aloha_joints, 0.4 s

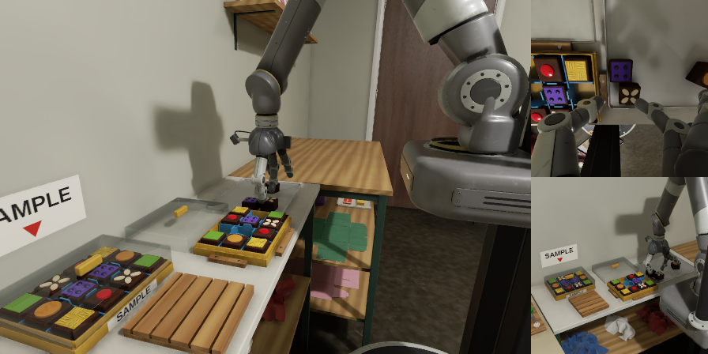R joints 6 26 -5 124 -8 35 71, 491 -85 71, 0 -3 -100, -2 -100 3, 53, tips 0 -39 176, 30 124 157, 0 37 178, -30 124 157. Torso joints 707. Camera 241 657 336, 31 -91 -28, -95 -32 0
[0.105, 0.445, -0.082, 2.159, -0.139, 0.618, 1.242, 0.34, 0.000, -0.039, 0.176, 0.030, 0.124, 0.157, 0.000, 0.037, 0.178, -0.030, 0.124, 0.157, 0.707]

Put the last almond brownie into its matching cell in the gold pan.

[0.140, 0.469, -0.091, 2.150, -0.134, 0.596, 1.208, 0.35, 0.000, -0.039, 0.176, 0.030, 0.124, 0.157, 0.000, 0.037, 0.178, -0.030, 0.124, 0.157, 0.707]
